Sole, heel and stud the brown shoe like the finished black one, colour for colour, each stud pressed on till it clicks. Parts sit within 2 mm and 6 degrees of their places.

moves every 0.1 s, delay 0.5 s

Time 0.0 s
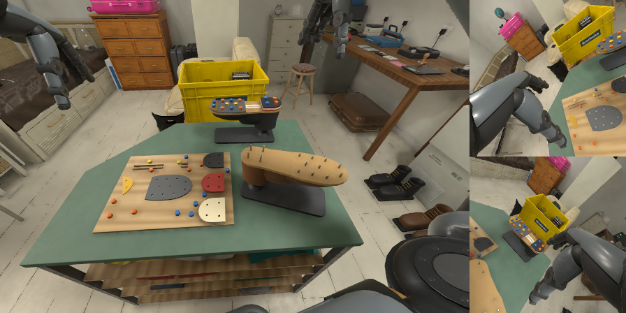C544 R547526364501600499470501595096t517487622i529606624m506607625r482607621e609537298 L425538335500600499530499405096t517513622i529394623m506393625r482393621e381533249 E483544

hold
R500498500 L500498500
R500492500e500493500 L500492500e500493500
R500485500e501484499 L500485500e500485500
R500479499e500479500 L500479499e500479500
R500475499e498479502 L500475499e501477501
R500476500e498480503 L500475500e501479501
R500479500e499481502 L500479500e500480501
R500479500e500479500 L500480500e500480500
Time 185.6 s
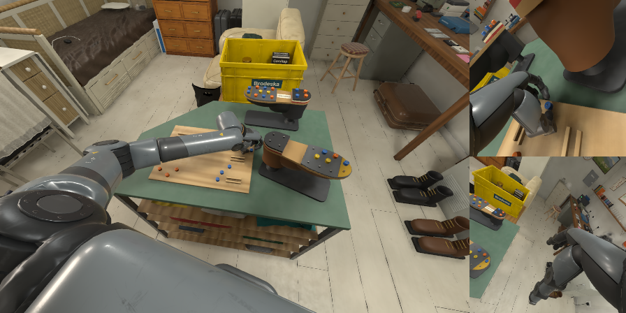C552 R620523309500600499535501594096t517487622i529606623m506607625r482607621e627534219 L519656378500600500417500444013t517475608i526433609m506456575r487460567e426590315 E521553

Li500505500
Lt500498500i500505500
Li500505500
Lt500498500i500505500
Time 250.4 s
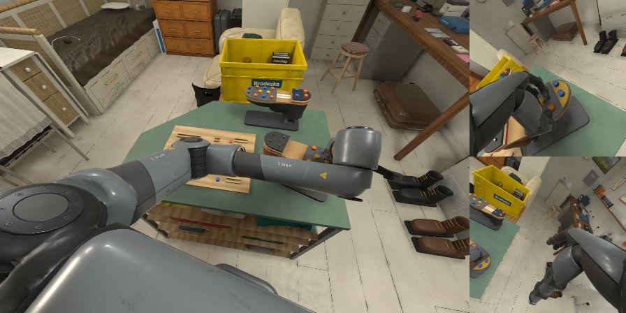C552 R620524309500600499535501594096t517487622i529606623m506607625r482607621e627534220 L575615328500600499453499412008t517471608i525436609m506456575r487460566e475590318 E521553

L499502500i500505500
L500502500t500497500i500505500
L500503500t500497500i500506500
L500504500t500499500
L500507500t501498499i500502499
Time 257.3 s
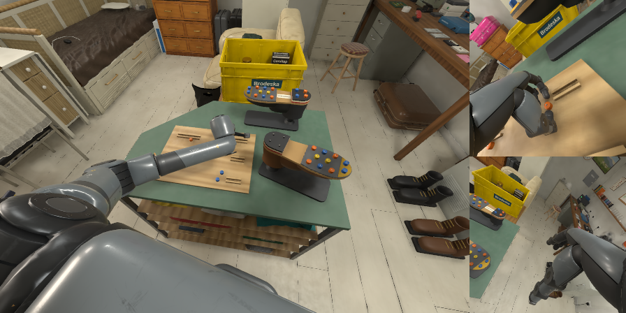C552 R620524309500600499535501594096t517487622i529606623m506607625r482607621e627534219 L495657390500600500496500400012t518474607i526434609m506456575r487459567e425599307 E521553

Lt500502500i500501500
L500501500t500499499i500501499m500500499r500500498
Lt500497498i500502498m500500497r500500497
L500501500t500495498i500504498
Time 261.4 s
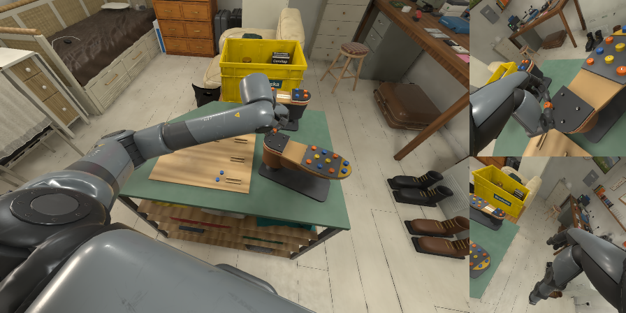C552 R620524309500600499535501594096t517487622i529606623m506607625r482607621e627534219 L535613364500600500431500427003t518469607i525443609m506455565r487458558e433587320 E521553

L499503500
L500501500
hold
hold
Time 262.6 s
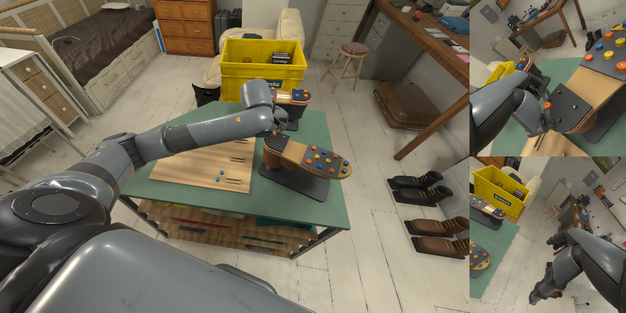C552 R620524309500600499535501594096t517487622i529606623m506607625r482607621e627534219 L535617364500600500431500427004t518470607i525442609m506455565r487458558e433589319 E521553

Lt500498500m500501505r500501505
L500496500m500500506r500501506
L500492500m500500506r500500506
L499490499m500500505r500500504
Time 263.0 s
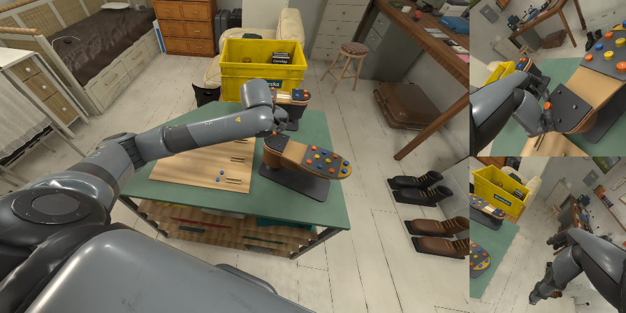C552 R620524309500600499535501594096t517487622i529606623m506607625r482607621e627534219 L535617364500600500431500427009t518473607i525439609m506455565r487458558e433589319 E521553

L499491498
hold
hold
hold
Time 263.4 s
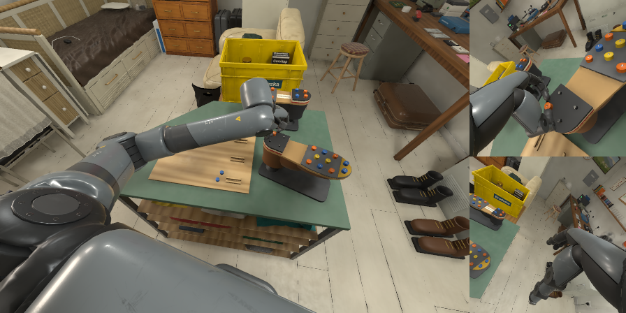C552 R620524309500600499535501594096t517487622i529606623m506607625r482607621e627534219 L535615364500600500431500427008t518471607i525437609m506456571r487460564e434588320 E521553

Lt500496500i500505500
L500501500
Li500505500
L500502500t500498500i500505500
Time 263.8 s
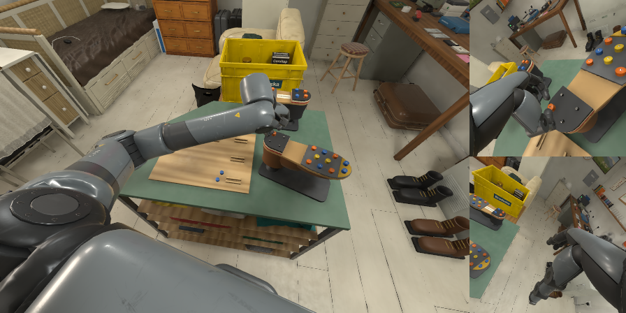C552 R620524309500600499535501594096t517487622i529606623m506607625r482607621e627534219 L535613363500600500431500427008t518471607i525437609m506456574r487459566e434587320 E521553

L500503500t500498500i500505500
Lt500498500i500505500
L500503500t500497500i500505500
L500504500t500496500i500504500
L499506500t499500500i500501500
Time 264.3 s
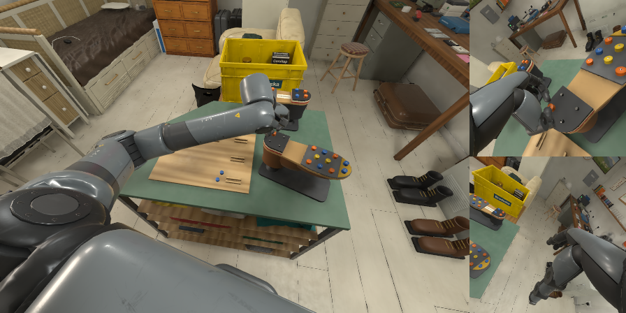C552 R620524309500600499535501594096t517487622i529606623m506607625r482607621e627534219 L535613363500600500431500427001t518467607i525442609m506456574r487459566e434588320 E521553

L499509500t500498499i500502498m500500499r500500499
L500511501t501497499m500500497r500500498
L499512501t501497499r500500497
L499514501m500500497r500500497
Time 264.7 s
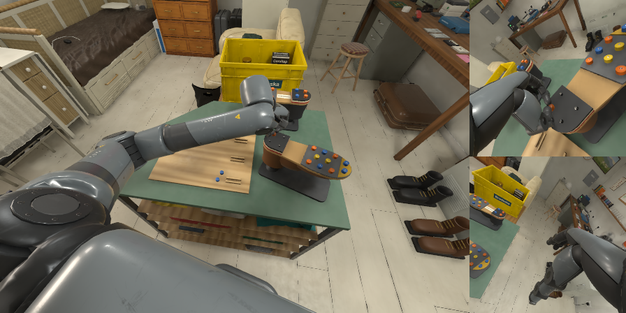C552 R620524309500600499535501594096t517487622i529606623m506607625r482607621e627534220 L535614363500600500431500428000t517465607i524448609m506456574r487459566e434588320 E521553

L499516501m500500497r500500497
L500517501
L500519501e498502499
L499522501
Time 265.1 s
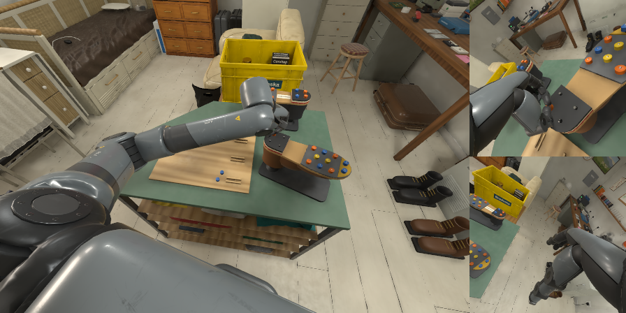C552 R620524309500600499535501594096t517487622i529606623m506607625r482607621e628534220 L535615364501600501431501428000t517465606i524450606m506456572r487459564e434589320 E521553

L500502502499500501500
hold
Lr500499500
Lt500498501i500501501
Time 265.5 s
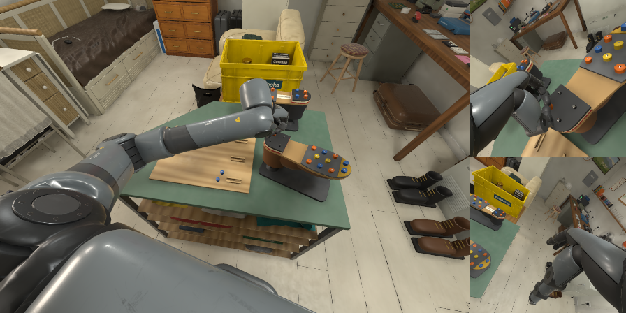C552 R620523309500600499535500594096t517487622i529606623m506607625r482607621e628534221 L536615364502600502431502428000t517465605i524451605m506456569r487459562e434588321 E521553

Lt500497500i500501500m500500499r500499499
Lt500497500i500502499m500500498r500500498
L499499500499500501500t500498500i500501499r500500499
L498489499t500503501i501494501m500500502r500501502
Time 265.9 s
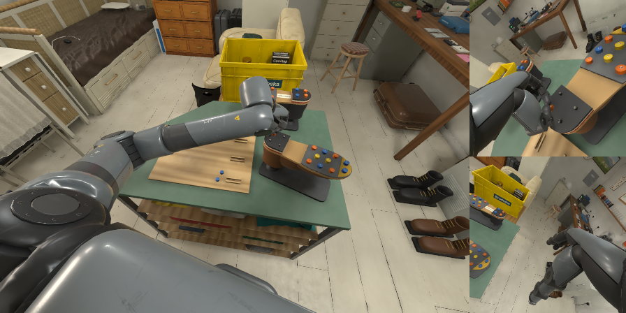C552 R620524309500600499535501594096t517487622i529606623m506607625r482607621e627534220 L535614363501600501431502428000t518463605i524451606m506456569r487459561e433588320 E521553

L490482497500500501500t500510502i501486502m500500506r500501505
L473483492500501501500t500512503i502484502r500500506
L460491488500503500500m500500505r500500504
R498499500 L454502486499504500500t500505500
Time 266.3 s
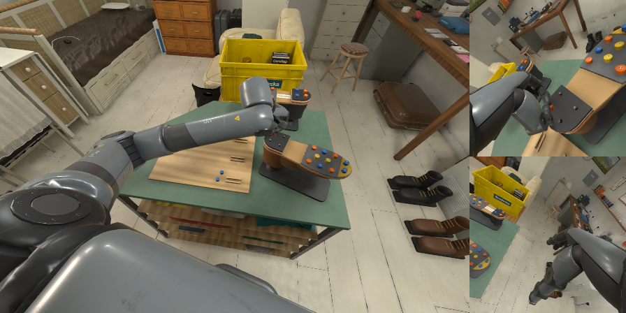C552 R620524309500600499535501594096t517487622i529606623m506607625r482607621e627534220 L535614363500600500431500428000t517462606i524450607m506456567r487459560e433587320 E521553

R499500500 L454512487499505501500i500498500
L456520487499505501500
L459525488499505501500
L462529489500505501500
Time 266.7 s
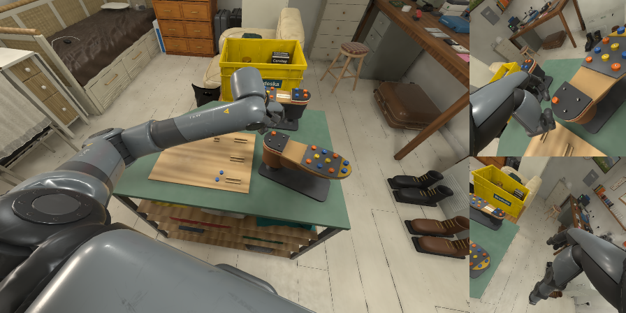C552 R620524309500600499535501594096t517487622i529606623m506607625r482607621e627534220 L524608360500600501430500429011t517473608i526435609m506456574r487459566e423585317 E521553

L466534490500505500500
L470540491499505500500
L476543493499505501500
L482544495500504501500
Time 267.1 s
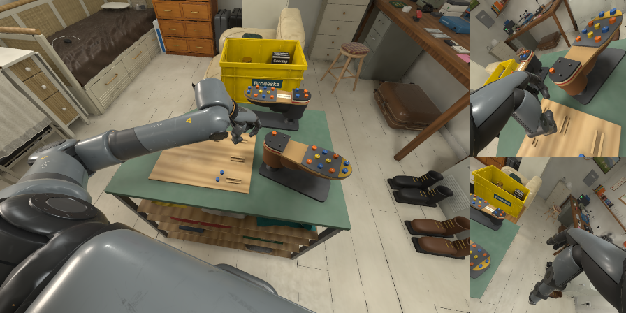C552 R620524309500600499535501594096t517487622i529606623m506607625r482607621e627534219 L505616354499600500424499435013t517475607i526433609m506456575r487459566e404582304 E521553

L487542496500503501500
L491538497500503500500
L496531499500502500500
L498523500
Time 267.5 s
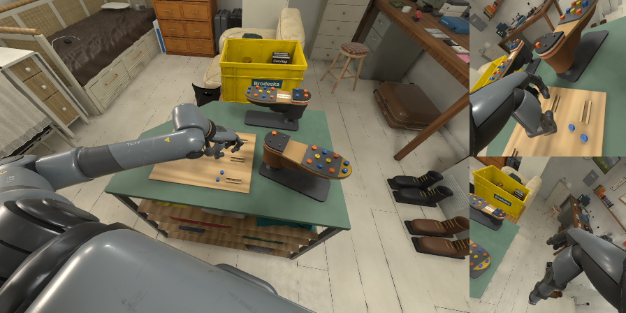C552 R620524309500600499535501594096t517487622i529606623m506607625r482607621e628534220 L492633350499600499420499441013t517475607i526433609m506456575r487459566e394580293 E521553

L500514500
R500500500 L500506499
hold
hold
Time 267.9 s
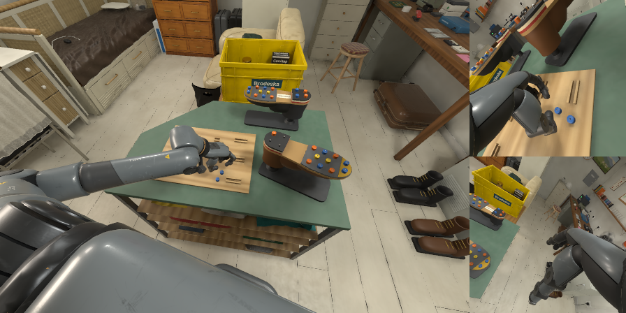C552 R620524309500600499535501594096t517487622i529606623m506607625r482607621e627534219 L488649349498600499417498444013t517475607i526433609m506456575r487459566e394584288 E521553

hold
L501501501
L502503501500501499500
L502504501500501498500
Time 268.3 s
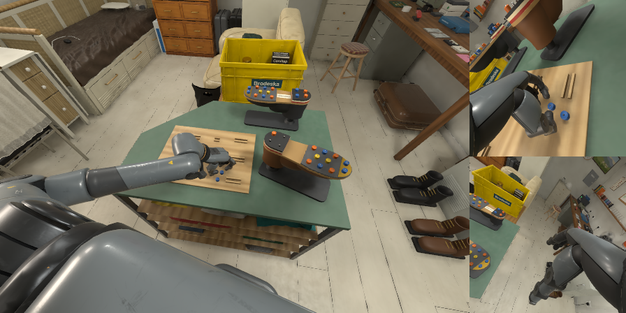C552 R620524309500600499535501594096t517487622i529606623m506607625r482607621e627534220 L488653349498600499417498444013t517475607i526433609m506456575r487459566e395586288 E521553

L501505500
L500505500
L500505500
L500506500
L500506500
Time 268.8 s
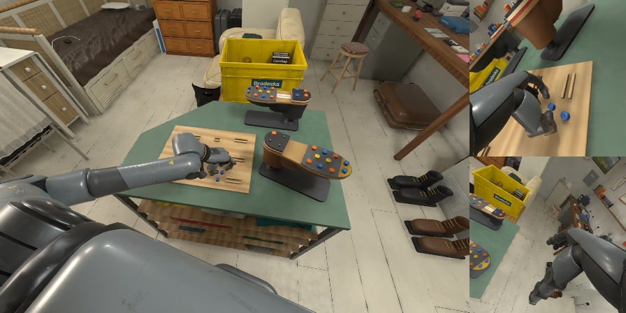C552 R620524309500600499535501594096t517487622i529606623m506607625r482607621e627534220 L488654349499600499417499445013t517475607i526433609m506456575r487459566e395587288 E521553

L500506500
L499500500
Lt500500501i500499501
L500500500
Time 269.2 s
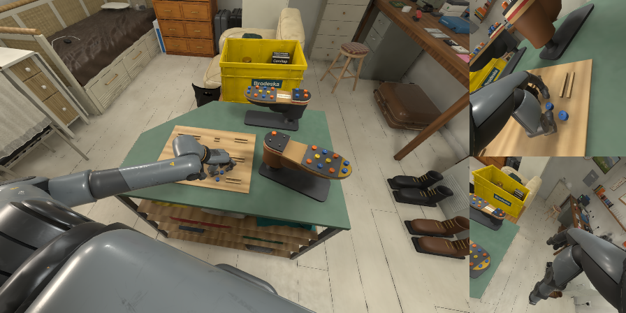C552 R620524309500600499535501594096t517487622i529606623m506607625r482607621e627534220 L488656349500600499417500445013t517475607i526433609m506456575r487459566e396588287 E521553

hold
hold
hold
Lt500495500i500505500
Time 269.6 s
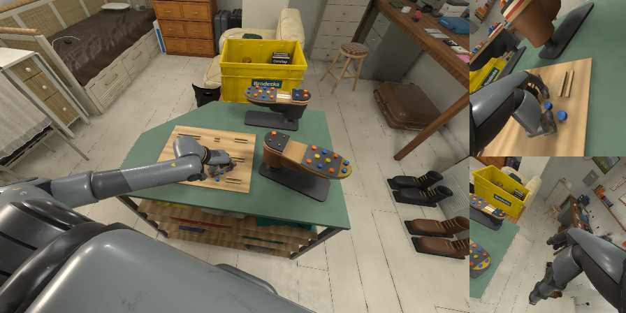C552 R620524309500600499535501594096t517487622i529606623m506607625r482607621e627534220 L488657349500600499417500445014t517475607i526433609m506456575r487459566e396588288 E521553

L500501500
hold
Li500505500
Li500505500
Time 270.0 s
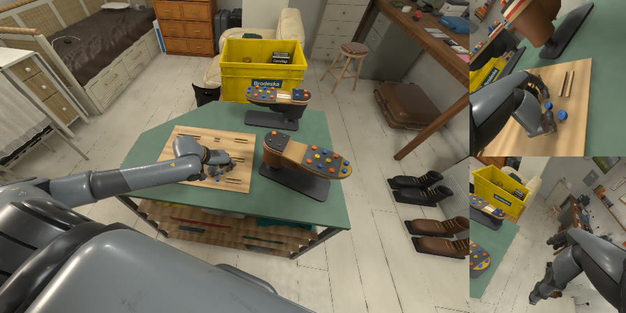C552 R620524309500600499535501594096t517487622i529606623m506607625r482607621e627534220 L488657349500600499417500445013t517475608i526433609m506456575r487459566e396588287 E521553

Lt500499500
Lt500498500i500505500
Lt500500499i500501499m500500499
L499502500t500498499i500502499m500500497r500500497
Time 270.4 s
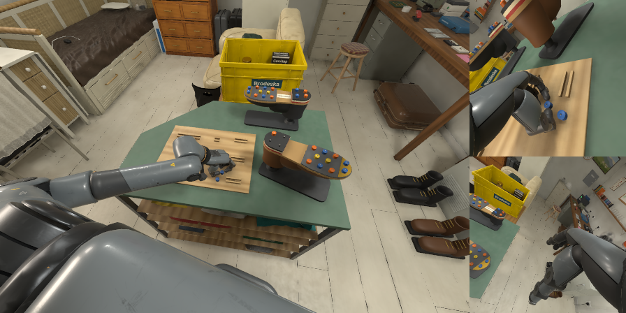C552 R620524309500600499535501594096t517487622i529606623m506607625r482607621e627534220 L488657349500600499417500445006t517470607i525438609m506456575r487459566e396588287 E521553

Li500502498
L500501500t501496499i500504499m500500497r500500497
Lm500500497r500500497
Lm500500497r500500497
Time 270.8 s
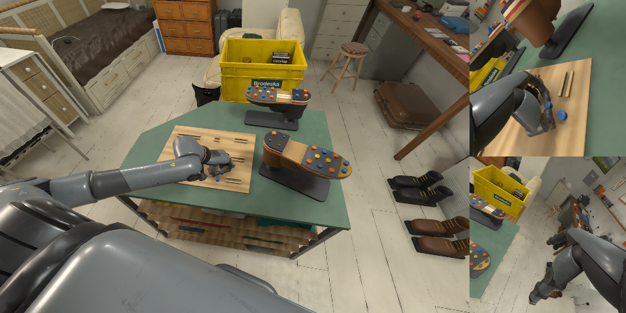C552 R620524309500600499535501594096t517487622i529606623m506607625r482607621e627534220 L488657349500600499417500445004t517470607i525442609m506456575r487459566e396588288 E521553

Lm500500497r500500497
hold
L500495500t500497499m500500497r500499498
L500485500
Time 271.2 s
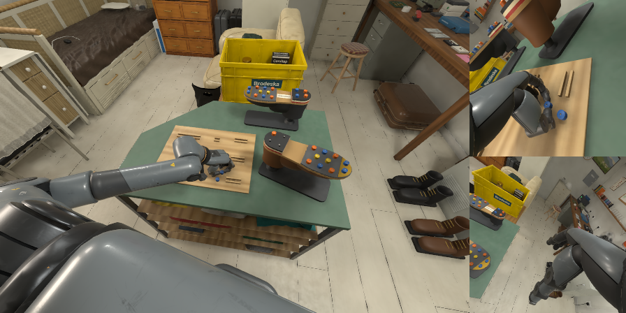C552 R620524309500600499535501594096t517487622i529606623m506607625r482607621e627534220 L488657349500600499417500445003t517469607i525443608m506456571r487459563e396588287 E521553

L501472501
L504461501
L509456501500499500500
L514455502
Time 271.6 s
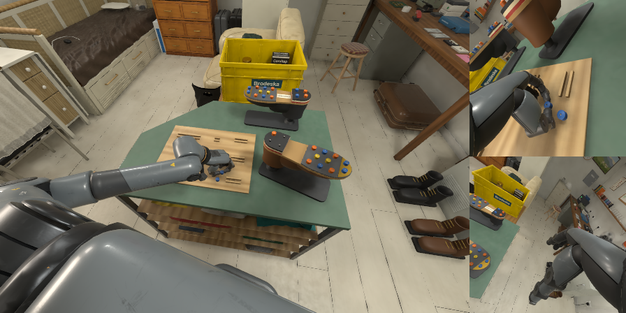C552 R620524309500600499535501594096t517487622i529606623m506607625r482607621e627534220 L488656349500600499417500445003t517469607i525443609m506456568r487459560e396588287 E521553

L519455504500499500500
L524457505
L529461506500499500500
L533464507
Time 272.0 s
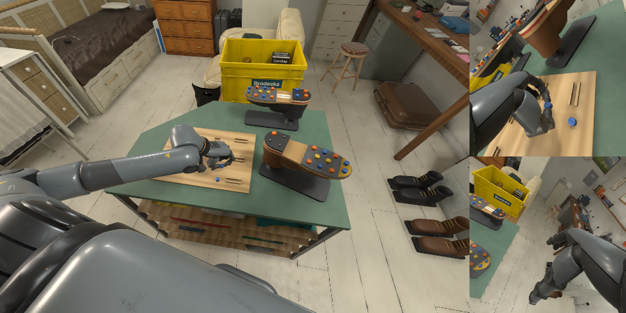C552 R620524309500600499535501594096t517487622i529606623m506607625r482607621e627534220 L490641349500600500417500444003t517469607i525443609m506456566r487458559e394581290 E521553

L536468507500499500500
L539472507
L542476508501499500500
L545481509
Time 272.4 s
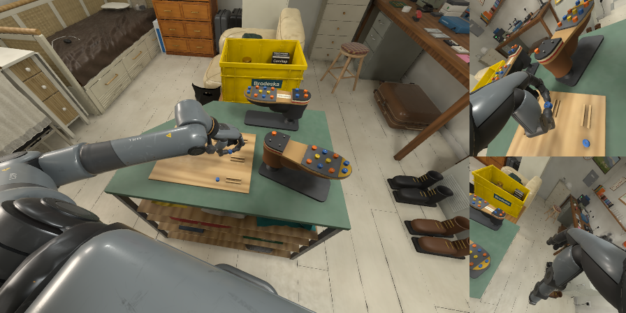C552 R620524309500600499535501594096t517487622i529606623m506607625r482607621e627534220 L500622352500600500418500443003t517469607i525443609m506456566r487458559e399580300 E521553

L546487509500499499500
L545494509500499499500
L540502507
L532510506501499500500
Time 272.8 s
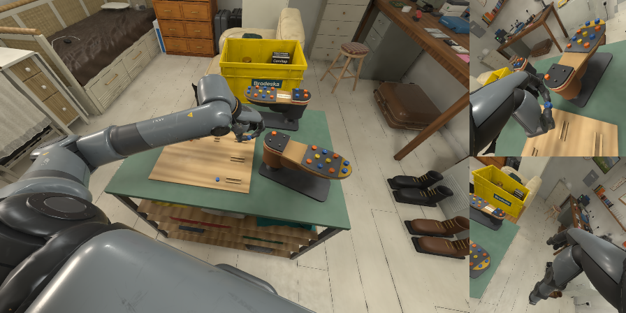C552 R620524309500600499535501594096t517487622i529606623m506607625r482607621e627534220 L517609355499600500419500442003t517469607i525443609m506456566r487458559e414582313 E521553

L521514504
L511515502
L504513501
hold
